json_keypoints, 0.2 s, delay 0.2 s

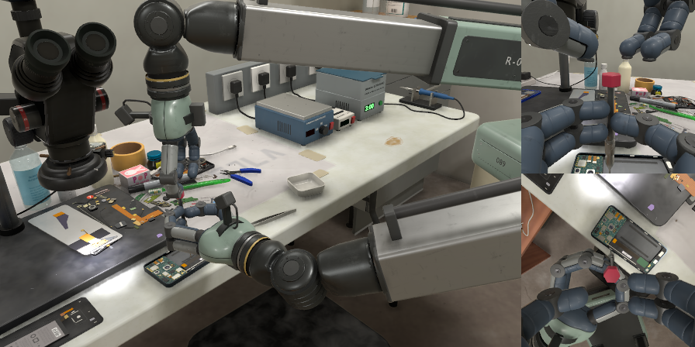R 714 -207 174, 0 0 -100, -28 -96 0, 34, tips 0 -26 130, 12 25 131, -12 25 131. L 722 -214 120, 57 -82 0, -82 -57 0, 1, tips 0 11 130, 12 -7 131, -12 -7 131. Camera 711 415 509, -17 -87 -46, -98 21 -3
{"right": {"points": [714.3, -207.5, 293.6, 721.4, -181.5, 173.6, 706.3, -233.3, 173.6], "thumb": [0.0, -26.2, 129.6], "index": [11.5, 24.8, 130.8], "middle": [-11.5, 25.0, 130.5]}, "left": {"points": [653.4, -116.2, 121.0, 713.9, -220.4, 120.4, 730.8, -208.6, 120.5], "thumb": [0.0, 10.7, 129.9], "index": [11.5, -6.9, 130.9], "middle": [-11.5, -7.1, 130.8]}}

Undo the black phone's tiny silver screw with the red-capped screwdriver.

{"right": {"points": [718.5, -209.8, 294.4, 739.7, -193.7, 174.3, 696.6, -226.0, 174.5], "thumb": [0.0, -26.4, 129.6], "index": [11.5, 24.9, 130.7], "middle": [-11.5, 25.1, 130.5]}, "left": {"points": [653.5, -116.2, 121.0, 714.3, -220.2, 120.5, 730.6, -208.7, 120.6], "thumb": [0.0, 4.7, 126.6], "index": [11.5, -1.3, 127.1], "middle": [-11.5, -0.2, 126.1]}}
